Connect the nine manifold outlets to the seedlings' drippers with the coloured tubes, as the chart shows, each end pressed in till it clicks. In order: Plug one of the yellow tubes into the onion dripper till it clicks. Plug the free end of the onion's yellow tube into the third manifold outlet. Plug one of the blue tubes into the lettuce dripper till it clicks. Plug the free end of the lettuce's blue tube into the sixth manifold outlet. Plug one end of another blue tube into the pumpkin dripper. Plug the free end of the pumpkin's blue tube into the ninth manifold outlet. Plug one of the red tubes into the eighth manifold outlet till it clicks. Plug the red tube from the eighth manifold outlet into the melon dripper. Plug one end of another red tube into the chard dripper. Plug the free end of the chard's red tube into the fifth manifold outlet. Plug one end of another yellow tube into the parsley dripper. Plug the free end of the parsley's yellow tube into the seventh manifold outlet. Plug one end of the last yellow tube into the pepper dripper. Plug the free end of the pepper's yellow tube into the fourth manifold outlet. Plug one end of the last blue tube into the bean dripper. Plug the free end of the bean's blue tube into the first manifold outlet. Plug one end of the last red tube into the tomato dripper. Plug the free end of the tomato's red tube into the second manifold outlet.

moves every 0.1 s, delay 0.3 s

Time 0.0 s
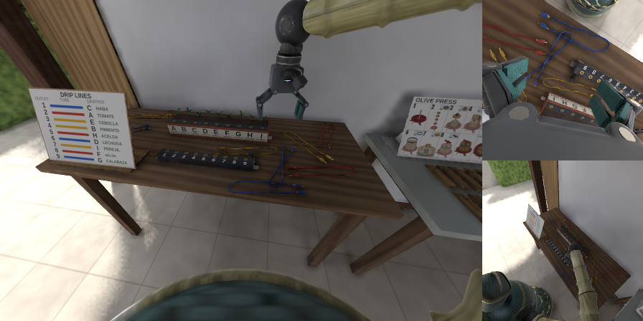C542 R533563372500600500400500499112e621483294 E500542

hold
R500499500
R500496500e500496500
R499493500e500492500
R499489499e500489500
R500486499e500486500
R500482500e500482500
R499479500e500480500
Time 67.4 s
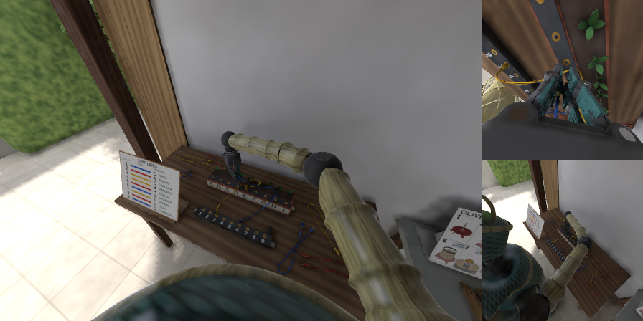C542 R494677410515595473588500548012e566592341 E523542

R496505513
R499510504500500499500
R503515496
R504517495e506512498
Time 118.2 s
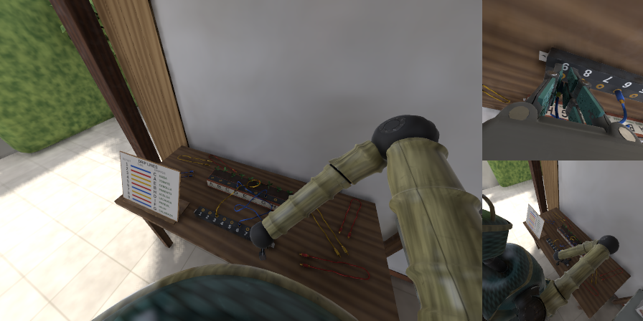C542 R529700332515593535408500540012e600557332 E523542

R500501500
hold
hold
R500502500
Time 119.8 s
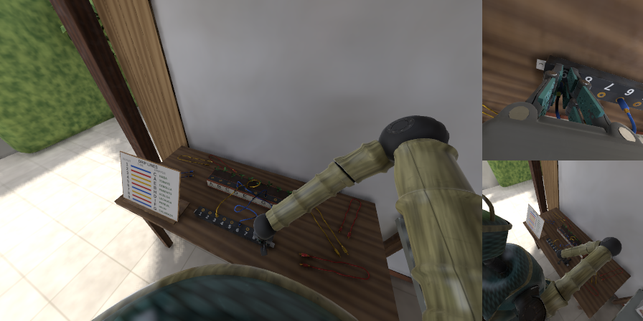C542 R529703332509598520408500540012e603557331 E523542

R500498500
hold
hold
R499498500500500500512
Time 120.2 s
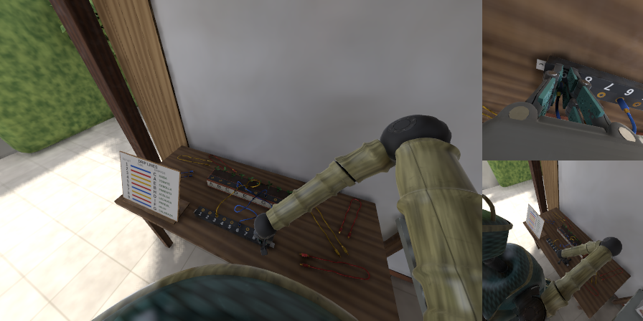C542 R529703331508598519408500540012e604556330 E523542

hold
hold
R500500499
R500498499
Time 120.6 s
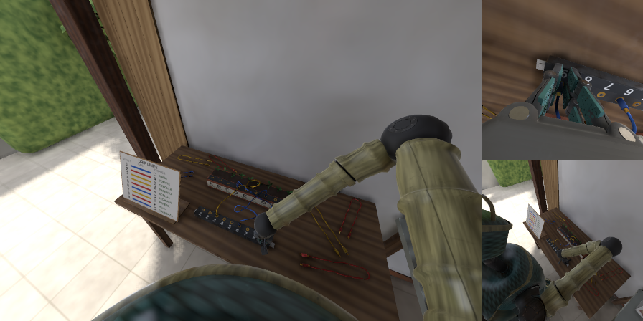C542 R529702332508598518408500540020e604556330 E523542

R500494498
R498486496
R497476494
R497468493
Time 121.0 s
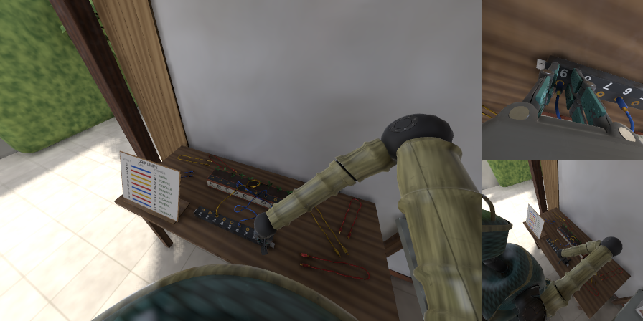C542 R529702331508598518408500540024e604556330 E523542

R496464492
R496461490
R497457489499501500500
R504455489495505502536
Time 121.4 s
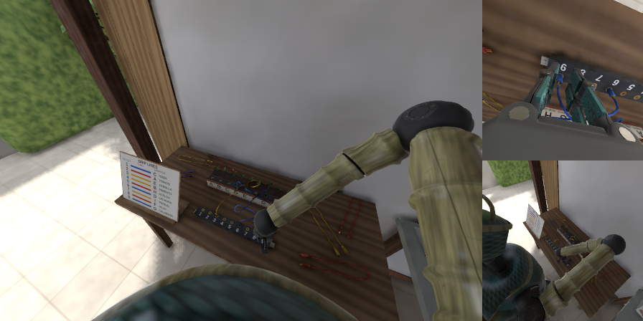C542 R528690329508598519408500540024e604547328 E523542

R512454489490510505500
R524459488485516508500e539460458
R535468487482520512500e543462451
R542478486481522515500e548471447
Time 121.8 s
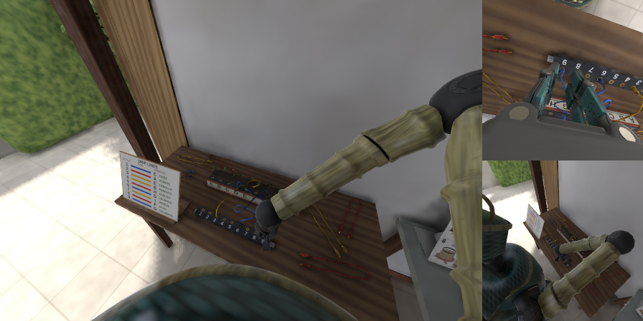C542 R529671324507599514410500544024e608530321 E523542

R547487485482523516500e556487445
R549494484483523517500e563505444
R548500485485522518500e565519443
R545504486488520518500e561528443
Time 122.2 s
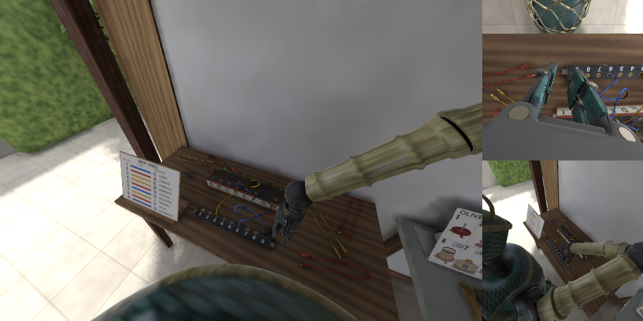C542 R544659318489599489428499569040e625514301 E523542

R537517489489521520500e556542450
R529533492489523522500e551557459
R523545495491523522500e545568464
R519549497494522522500e538572466
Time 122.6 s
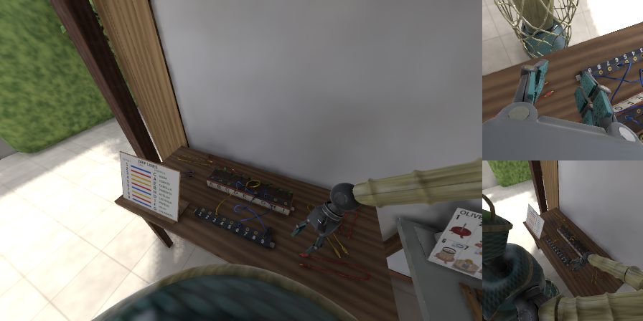C542 R563659312457588479453499589060e652521276 E523542

R516547496497520520500e531568466
R514543495499518518500e523564468
R511538495500516517500e517558470
R510535496500515515500e513552471
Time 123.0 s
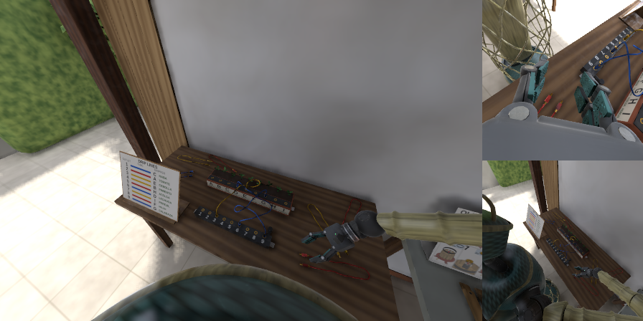C542 R572678309425566489486500599060e671548259 E523542

R509531497501514513500
R508528496502512512500e508547468
R507522496502510509500
R504514498502507506500
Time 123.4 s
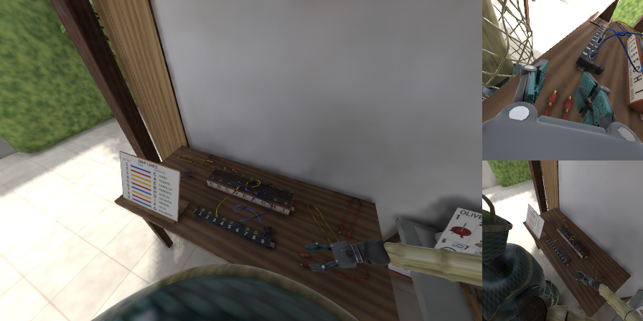C542 R578694307411546508509501600060e680573247 E523542

R500507500
hold
R499500500
hold
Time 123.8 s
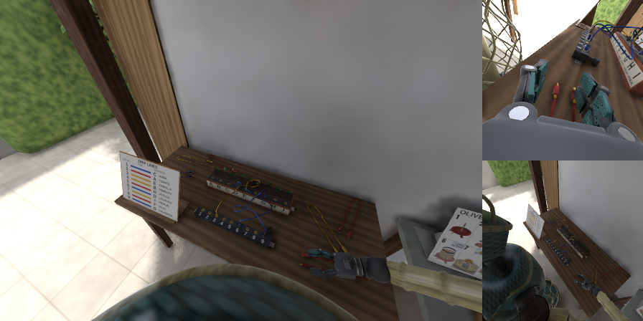C542 R580703306408534520521500598060e682589236 E523542

R499500500500500500470
R496503500
R492508499
R492512499
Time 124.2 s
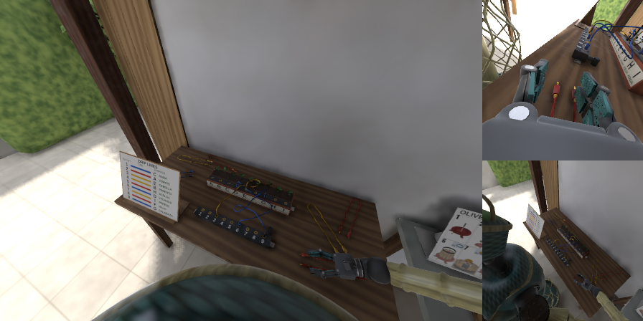C542 R581703306408534520521500598059e682590235 E523542

R496514499
R499513499
R500509500
R499505500
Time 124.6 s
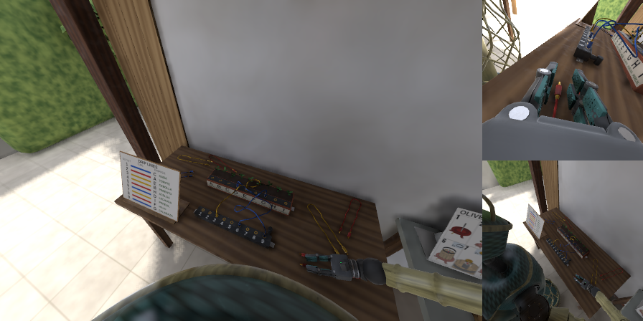C542 R578707306408534520521500598030e681593237 E523542

hold
R499500500500500500500
hold
hold
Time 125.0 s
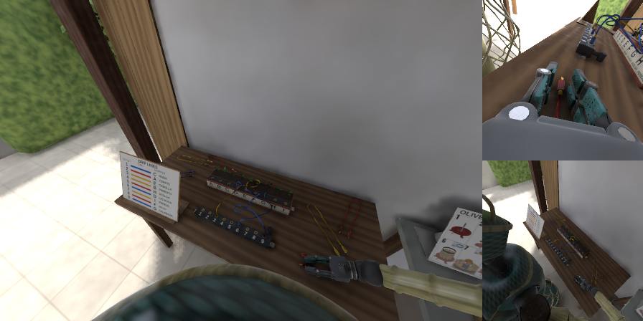C542 R578710306408534520521500598030e681596239 E523542

R498500501
R497500502500500500470
R497500501500501500500
hold
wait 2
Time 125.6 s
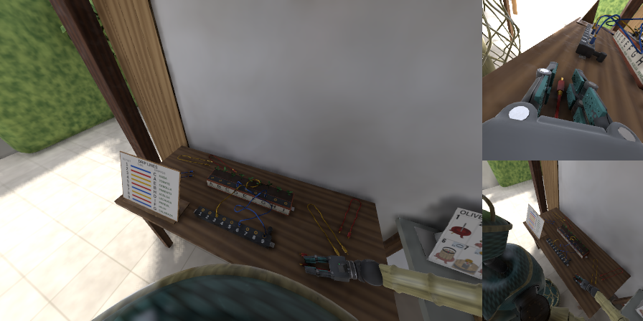C542 R578710306408534520521500598024e680596239 E523542

R500497501
R500494501
R502488502500498499500
R506481504500496499500
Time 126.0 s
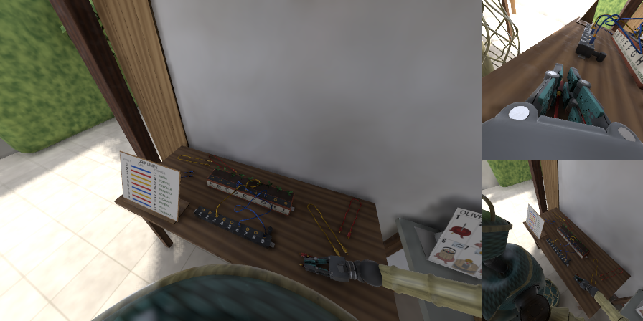C542 R577710306408534521522500598012e680596239 E523542

R512474508500493499500
R518468512500490499500
R524464517499486499500e497463520
R530462520499483499500e494464524
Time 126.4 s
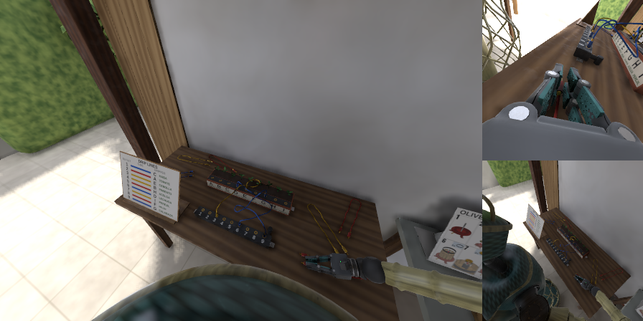C542 R579705307408535518520500598012e681591239 E523542

R532460521500482498500
R533460522500481498500
R532460522500481498500
R532460522500481498500
